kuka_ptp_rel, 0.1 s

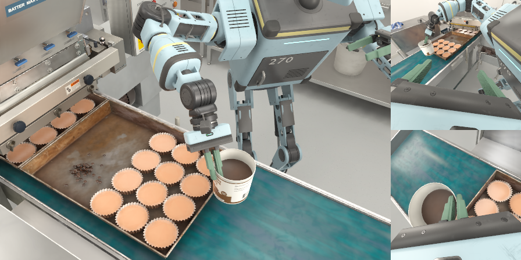R joints -8 118 29 96 -78 40 20, 614 -447 176, 62 10 -77, 9 -99 -6, 7. L joints 86 23 -15 126 -76 87 -23, 370 59 332, -6 -93 -37, -93 18 -31, 110. Torso joints 391. Camera 1186 -653 890, -71 18 -68, 23 97 2

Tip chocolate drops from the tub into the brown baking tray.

R: PTP_REL {A1 -3.37, A2 2.54, A3 2.37, A4 -1.94, A5 3.06, A6 -0.94, A7 -2.95}
R: GRIP(0.0)
